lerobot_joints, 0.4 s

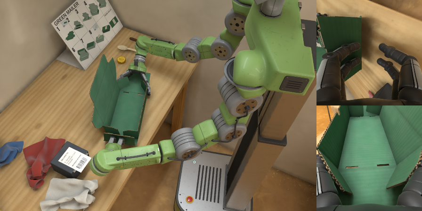R joints 21 14 28 34 103 -125 19, 531 -141 850, 3 89 -45, 100 -1 5, 126, tips 18 -85 140, 18 88 137, -18 83 141, -18 -84 140. L joints 25 1 48 46 94 -140 -50, 509 227 884, 3 -66 -75, -3 75 -66, 37, tips 18 26 146, 18 -26 147, -18 -27 146, -18 26 147. Torso joints 746. Base. Camera 232 900 2113, 10 -61 -79, -98 -19 2
{"right_j1.pos": 20.9, "right_j2.pos": 14.5, "right_j3.pos": 28.3, "right_j4.pos": 33.9, "right_j5.pos": 102.8, "right_j6.pos": -124.5, "right_j7.pos": 19.3, "right_grip.pos": 100, "right_thumb_x.pos": 18.3, "right_thumb_y.pos": -84.6, "right_thumb_z.pos": 140.2, "right_index_x.pos": 18.4, "right_index_y.pos": 88.4, "right_index_z.pos": 137.3, "right_middle_x.pos": -18.4, "right_middle_y.pos": 82.9, "right_middle_z.pos": 141.3, "right_ring_x.pos": -18.4, "right_ring_y.pos": -83.9, "right_ring_z.pos": 140.5, "left_j1.pos": 24.9, "left_j2.pos": 1.3, "left_j3.pos": 48.2, "left_j4.pos": 45.9, "left_j5.pos": 93.9, "left_j6.pos": -139.6, "left_j7.pos": -50.0, "left_grip.pos": 29, "left_thumb_x.pos": 18.4, "left_thumb_y.pos": 26.5, "left_thumb_z.pos": 146.3, "left_index_x.pos": 18.4, "left_index_y.pos": -26.3, "left_index_z.pos": 147.1, "left_middle_x.pos": -18.4, "left_middle_y.pos": -26.8, "left_middle_z.pos": 146.4, "left_ring_x.pos": -18.4, "left_ring_y.pos": 25.9, "left_ring_z.pos": 146.7, "t1.pos": 745.7, "forward.pos": 0.0, "left.pos": 0.0, "turn_left.pos": 0.0}

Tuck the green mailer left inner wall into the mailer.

{"right_j1.pos": 20.6, "right_j2.pos": 16.9, "right_j3.pos": 26.8, "right_j4.pos": 31.5, "right_j5.pos": 102.1, "right_j6.pos": -124.7, "right_j7.pos": 20.9, "right_grip.pos": 100, "right_thumb_x.pos": 18.3, "right_thumb_y.pos": -77.7, "right_thumb_z.pos": 143.9, "right_index_x.pos": 18.4, "right_index_y.pos": 76.7, "right_index_z.pos": 142.7, "right_middle_x.pos": -18.4, "right_middle_y.pos": 70.6, "right_middle_z.pos": 146.2, "right_ring_x.pos": -18.4, "right_ring_y.pos": -73.8, "right_ring_z.pos": 144.8, "left_j1.pos": 16.2, "left_j2.pos": -6.2, "left_j3.pos": 53.3, "left_j4.pos": 54.5, "left_j5.pos": 93.0, "left_j6.pos": -137.2, "left_j7.pos": -40.9, "left_grip.pos": 29, "left_thumb_x.pos": 18.4, "left_thumb_y.pos": 26.6, "left_thumb_z.pos": 146.3, "left_index_x.pos": 18.4, "left_index_y.pos": -26.2, "left_index_z.pos": 147.1, "left_middle_x.pos": -18.4, "left_middle_y.pos": -27.3, "left_middle_z.pos": 146.4, "left_ring_x.pos": -18.4, "left_ring_y.pos": 25.9, "left_ring_z.pos": 146.7, "t1.pos": 744.7, "forward.pos": 0.0, "left.pos": 0.0, "turn_left.pos": 0.0}
